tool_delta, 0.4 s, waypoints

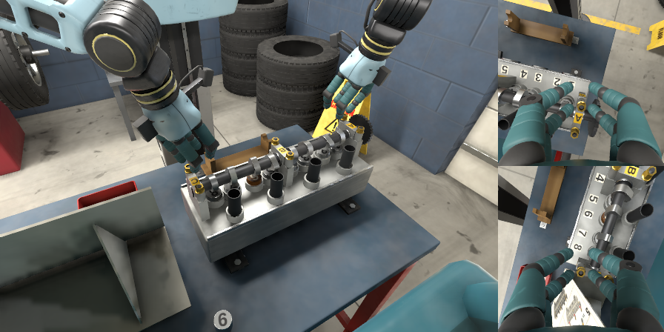R -97 307 377, 19 96 22, 73 1 -68, 20, tips 19 -18 131, 19 19 131, -19 18 131, -19 -18 131. L 202 308 551, -20 96 22, 75 0 66, 20, tips 19 18 131, 19 -18 131, -19 -18 131, -19 18 131. Base. Camera 509, 0 66 75, 100 0 0

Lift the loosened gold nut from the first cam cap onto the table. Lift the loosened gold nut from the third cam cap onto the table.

R494513495467500607501t500500500i500500500m500500500r500501500 L494512495463507605500t500500500i500499500m500500500r500500500 B500500500
